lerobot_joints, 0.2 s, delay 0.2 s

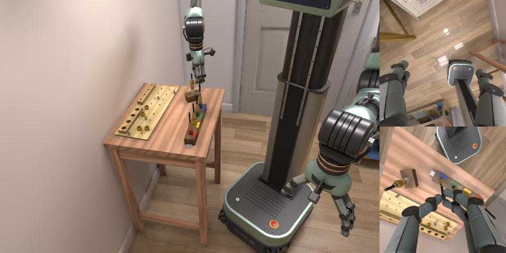R joints -56 62 130 35 -60 -25, 181 -353 192, 2 4 -100, 44 90 5, 0, tips 0 -9 146, 12 9 147, -12 6 146. L joints 22 15 86 15 -108 89, 524 334 269, 0 0 -100, 0 -100 0, 126, tips 0 75 145, 12 -74 147, -12 -74 147. Torso joints 937. Base. Camera 972 410 850, -52 -56 -65, -69 72 -6
{"right_j1.pos": -56.3, "right_j2.pos": 61.6, "right_j3.pos": 129.6, "right_j4.pos": 35.0, "right_j5.pos": -59.5, "right_j6.pos": -25.0, "right_grip.pos": 0, "right_thumb_x.pos": 0.0, "right_thumb_y.pos": -8.6, "right_thumb_z.pos": 145.6, "right_index_x.pos": 11.5, "right_index_y.pos": 9.5, "right_index_z.pos": 146.6, "right_middle_x.pos": -11.5, "right_middle_y.pos": 6.3, "right_middle_z.pos": 146.3, "left_j1.pos": 22.2, "left_j2.pos": 15.2, "left_j3.pos": 86.2, "left_j4.pos": 14.9, "left_j5.pos": -108.5, "left_j6.pos": 88.9, "left_grip.pos": 100, "left_thumb_x.pos": 0.0, "left_thumb_y.pos": 75.1, "left_thumb_z.pos": 145.4, "left_index_x.pos": 11.5, "left_index_y.pos": -74.1, "left_index_z.pos": 146.5, "left_middle_x.pos": -11.5, "left_middle_y.pos": -74.1, "left_middle_z.pos": 146.5, "t1.pos": 937.5, "forward.pos": 0.0, "left.pos": 0.0, "turn_left.pos": 0.0}

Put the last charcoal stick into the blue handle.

{"right_j1.pos": -55.8, "right_j2.pos": 60.3, "right_j3.pos": 129.1, "right_j4.pos": 34.9, "right_j5.pos": -59.9, "right_j6.pos": -26.3, "right_grip.pos": 0, "right_thumb_x.pos": 0.0, "right_thumb_y.pos": -7.3, "right_thumb_z.pos": 145.0, "right_index_x.pos": 11.5, "right_index_y.pos": 8.4, "right_index_z.pos": 146.1, "right_middle_x.pos": -11.5, "right_middle_y.pos": 6.4, "right_middle_z.pos": 146.2, "left_j1.pos": 22.1, "left_j2.pos": 15.2, "left_j3.pos": 86.2, "left_j4.pos": 14.9, "left_j5.pos": -108.4, "left_j6.pos": 88.9, "left_grip.pos": 100, "left_thumb_x.pos": 0.0, "left_thumb_y.pos": 75.2, "left_thumb_z.pos": 145.4, "left_index_x.pos": 11.5, "left_index_y.pos": -74.1, "left_index_z.pos": 146.5, "left_middle_x.pos": -11.5, "left_middle_y.pos": -74.1, "left_middle_z.pos": 146.5, "t1.pos": 937.5, "forward.pos": 0.0, "left.pos": -0.1, "turn_left.pos": 0.0}
